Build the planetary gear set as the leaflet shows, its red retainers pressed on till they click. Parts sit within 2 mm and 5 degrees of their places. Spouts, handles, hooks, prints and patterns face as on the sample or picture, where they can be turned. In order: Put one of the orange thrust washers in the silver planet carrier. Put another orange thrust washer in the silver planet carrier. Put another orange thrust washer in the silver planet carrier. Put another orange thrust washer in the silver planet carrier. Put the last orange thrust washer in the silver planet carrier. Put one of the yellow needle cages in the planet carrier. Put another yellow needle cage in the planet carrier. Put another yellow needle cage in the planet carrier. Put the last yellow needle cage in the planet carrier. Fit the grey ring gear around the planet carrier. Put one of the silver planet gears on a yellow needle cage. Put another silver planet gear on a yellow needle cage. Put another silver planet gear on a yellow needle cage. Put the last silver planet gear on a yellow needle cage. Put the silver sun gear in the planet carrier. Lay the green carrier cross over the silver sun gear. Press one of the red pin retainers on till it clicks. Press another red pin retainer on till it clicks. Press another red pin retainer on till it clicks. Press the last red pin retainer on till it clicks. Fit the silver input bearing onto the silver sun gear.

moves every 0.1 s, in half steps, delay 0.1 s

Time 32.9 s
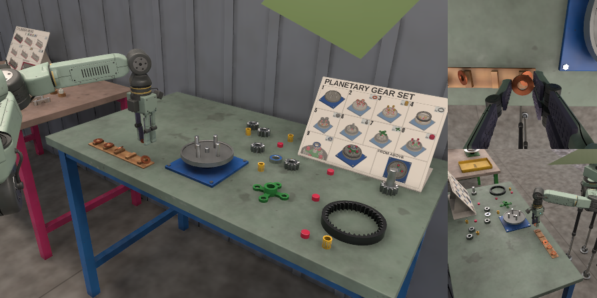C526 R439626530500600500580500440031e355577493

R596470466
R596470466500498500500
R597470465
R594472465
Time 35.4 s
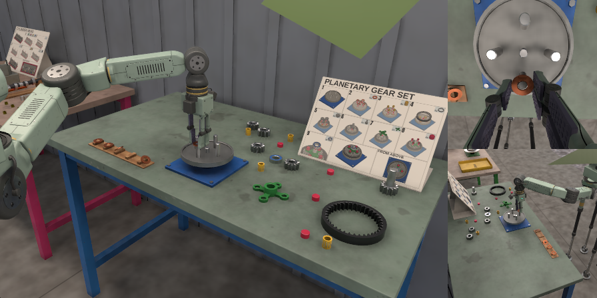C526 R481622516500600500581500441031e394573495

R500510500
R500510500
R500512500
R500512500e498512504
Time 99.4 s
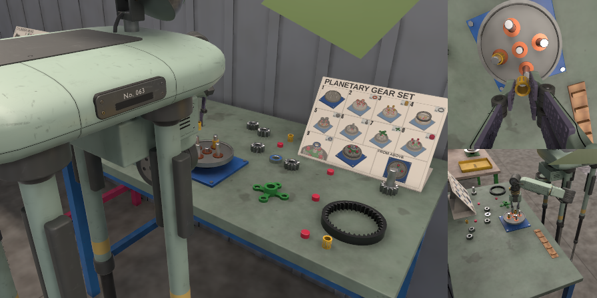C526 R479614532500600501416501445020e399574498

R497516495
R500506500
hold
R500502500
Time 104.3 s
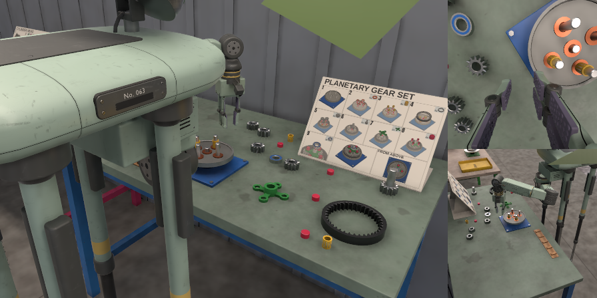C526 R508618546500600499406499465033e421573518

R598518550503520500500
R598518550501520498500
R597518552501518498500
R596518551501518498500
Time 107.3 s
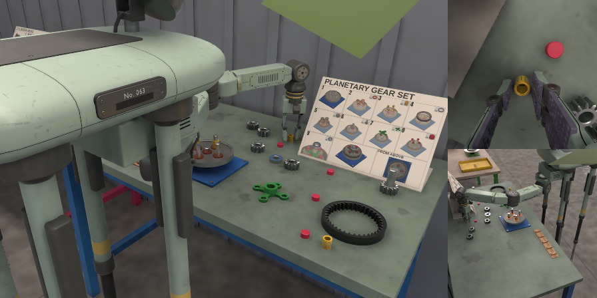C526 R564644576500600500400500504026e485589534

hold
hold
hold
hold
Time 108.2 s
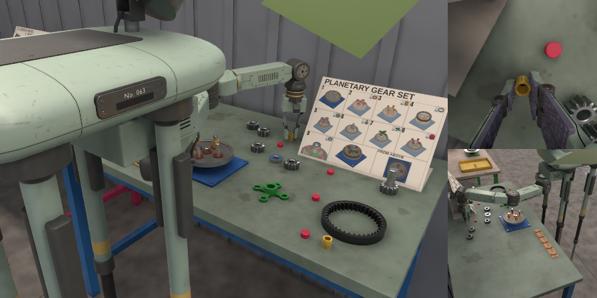C526 R564641576500600500400500504020e485589534

R447444461500502500500
R426450449
R416460441497504500500
R410470439
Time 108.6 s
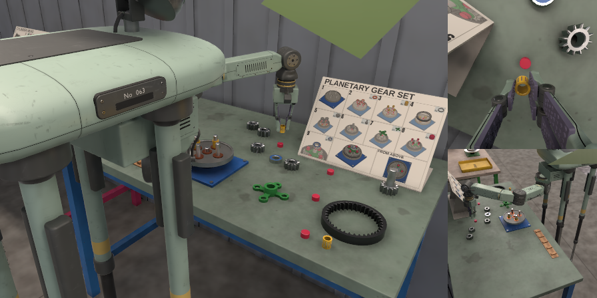C526 R552630567500600501400500505020e472582534

R410474436497502500500
R410476436499502502500
R409474435
R410474436497502500500
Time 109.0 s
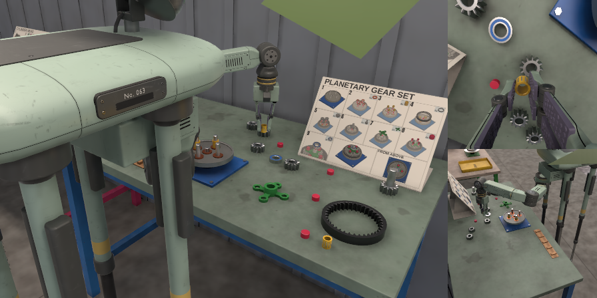C526 R534624554500600501400500507020e449578531

R410476436497504500500
R409476435
R412476437497502503500
R412476437497502503500
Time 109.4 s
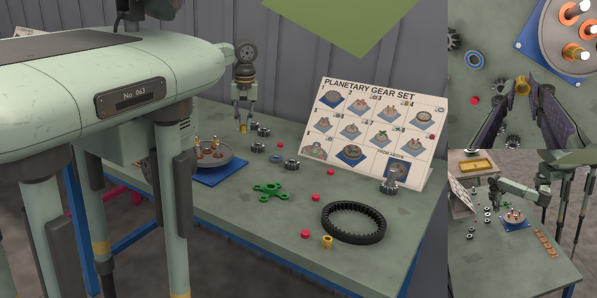C526 R515619540501600501400501509020e430576524

R410476436
R410476436497502500500e416496435
R412478437497504500500e416474417
R412484437e419480412
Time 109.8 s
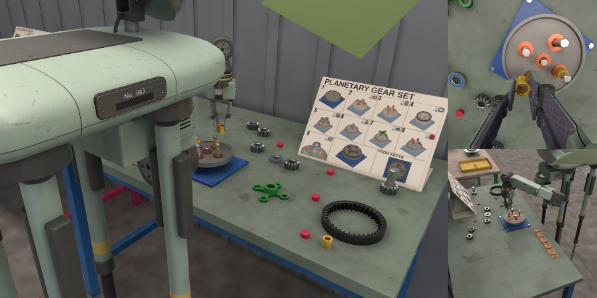C526 R496614527501600501401500511020e412576513

R418494442499502502500e429506423
R442512460e448522449
R469526477e467508462
R488524490e483490473
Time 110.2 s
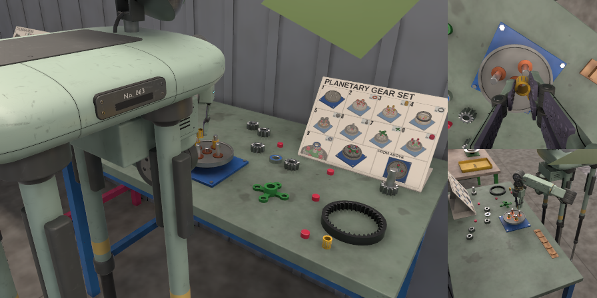C526 R482614516500600501401500512020e397576497

R495514496e495482481
R498506499e496488489
Re498498496
R500502500
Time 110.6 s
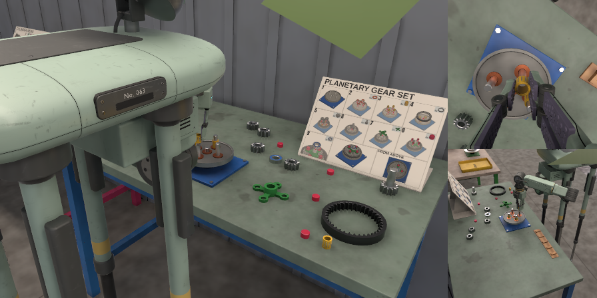C526 R481617516500600500401500512020e395573492

hold
hold
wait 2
R500504500
R500508500
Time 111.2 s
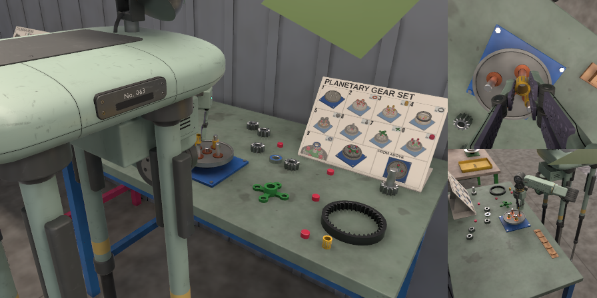C526 R481618516500600500401500512020e395574492

R500510500
R500510500
R502510501
R502510501
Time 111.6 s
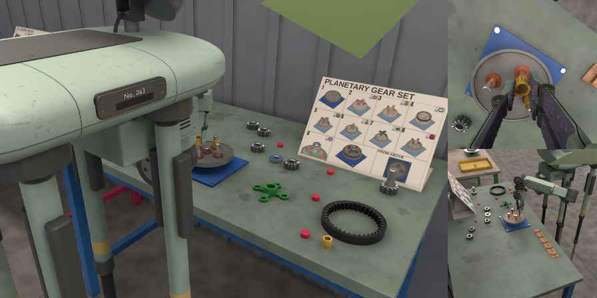C526 R481620516500600500401500512020e395575493

R500512500
R500512500
R500510500
R500510500
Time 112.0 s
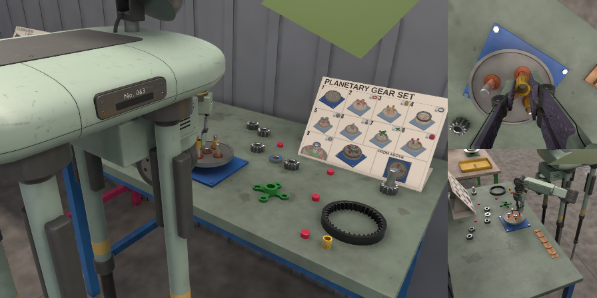C526 R481622516500600500401500512020e395576493

R500510500
R500512500
R500512500
R500510500
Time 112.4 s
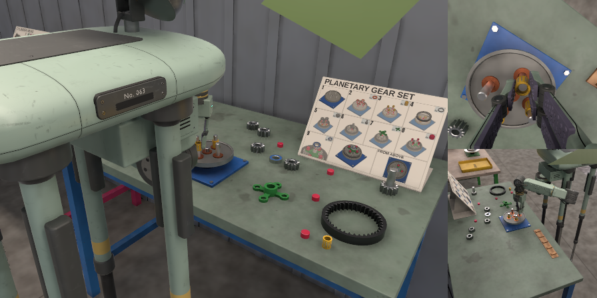C526 R481624516500600500401500512020e395577493

R500510500
R500510500
R500512500
R500510500e497500497
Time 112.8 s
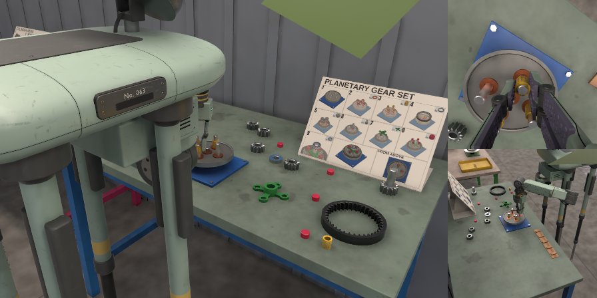C526 R481627516500600500401500512020e394578493

R500510500e497498497
R500510500
R500512500
R500508500
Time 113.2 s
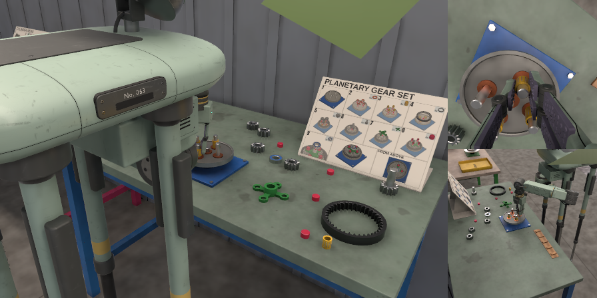C526 R481629516500600500401500512020e394579493

R500504500
hold
hold
R500502500500502500510
R500502500500502500504
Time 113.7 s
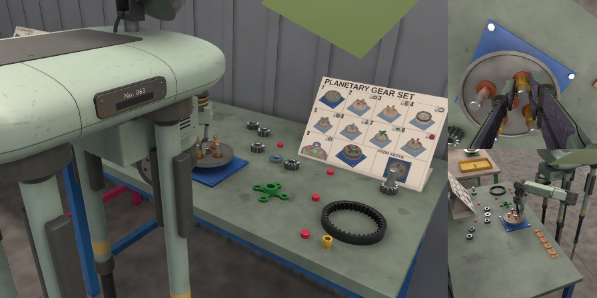C526 R481630516500600500401500512020e394579493

R500500500500500500500
hold
hold
hold
R500480500
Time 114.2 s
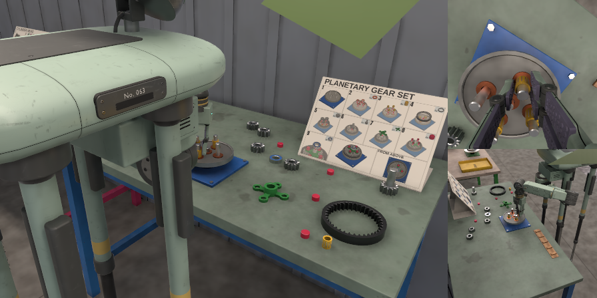C526 R481630516500600500401500513024e394579493

R501458498500500500509
R510438488
R523430472
R545450452e531448513
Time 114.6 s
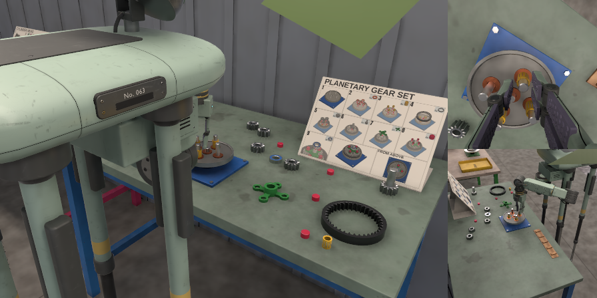C526 R482622515500600500401500513031e395575493

R564478429e543442523
R573500418e557462547
R573508418e570496579
R575512419e585506589
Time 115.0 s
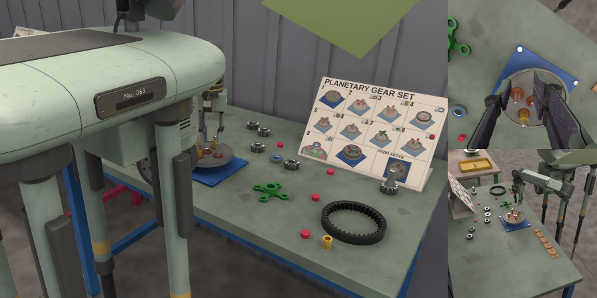C526 R493615502499600501401499512033e404565499

R575516416e604506591
R576516415e624510592
R576514415e640512585
R575514416e648504566
